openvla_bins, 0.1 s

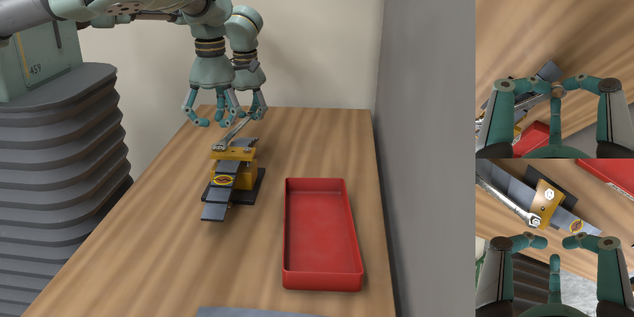R -46 -72 967, 5 90 44, -21 44 -88, 27, tips 0 -21 133, 18 11 132, -18 11 132. L 30 -106 1192, 7 86 50, 41 -48 77, 23, tips 0 22 132, 13 -8 129, -19 -9 130. Base. Camera 1368, -4 -90 -44

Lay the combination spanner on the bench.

128 128 128 128 128 128 48 128 128 128 128 128 128 128 128 128 128 126 130 128 128 128 15 128 128 128 128 128 128 128 128 128 128 128 128
